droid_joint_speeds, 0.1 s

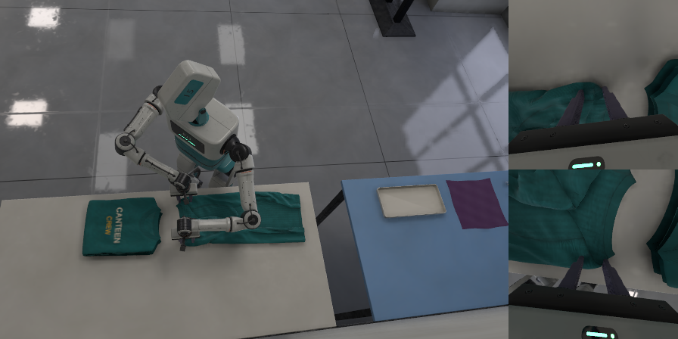R joints 92 -7 -104 97 90 -76 60, 304 101 819, 0 -1 -100, 69 -72 0, 46. L joints 59 48 -62 102 -109 98 91, 461 252 820, 0 0 -100, 69 -72 0, 45. Torso joints 325. Base. Camera 737 612 2587, -41 -17 -90, -59 80 12

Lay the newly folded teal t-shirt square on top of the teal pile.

[-0.01, 0.00, -0.01, -0.01, -0.01, 0.01, 0.00, 0.64, -0.03, 0.00, -0.01, -0.01, -0.02, -0.03, -0.01, 0.64, 0.000, 0.000, 0.000, 0.00]
